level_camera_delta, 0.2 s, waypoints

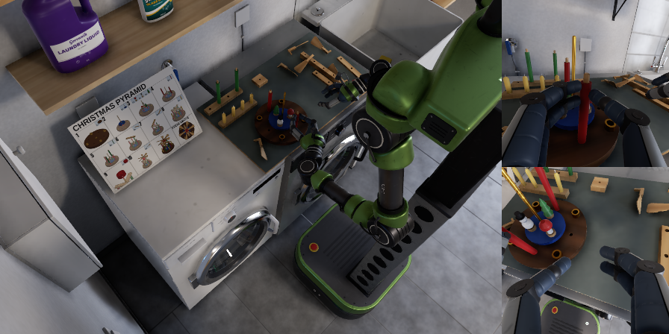R 305 1224 1044, -64 71 30, 42 0 91, 39, tips 0 -28 145, 12 27 147, -12 27 147. L 197 1222 943, -40 -2 92, 92 2 40, 9, tips 0 13 145, 12 -13 146, -12 -12 147. Base. Camera 2198, 1 86 51, 100 -1 0

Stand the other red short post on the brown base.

R454500505500492500501t500500500i500500500m500500500 L500501499500500500503t500502500i500498500m500498500 B500500500
